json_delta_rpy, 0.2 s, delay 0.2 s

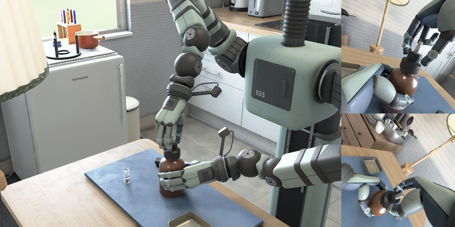R 477 -21 955, -1 1 -100, 95 33 -1, 32, tips 13 17 104, 20 61 105, 5 62 105, -8 34 55. L 478 -20 873, 17 -92 -35, -98 -18 0, 60, tips 13 -5 105, 18 -77 105, 4 -77 105, -10 -77 102. Base. Camera 1004 659 1417, -56 -73 -40, -79 61 0

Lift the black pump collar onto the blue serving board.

{"right": {"position": {"x": 1.0, "y": 0.1, "z": -0.8}, "rotation": {"roll": -0.4, "pitch": 0.3, "yaw": -21.6}, "grip": 0.37, "thumb": {"thumb_x": 0.2, "thumb_y": 2.1, "thumb_z": 0.0}, "index": {"index_x": 0.0, "index_y": -1.3, "index_z": 0.1}, "middle": {"middle_x": 0.0, "middle_y": -2.0, "middle_z": 0.8}}, "left": {"position": {"x": 0.0, "y": 0.5, "z": 0.0}, "grip": 0.56}}
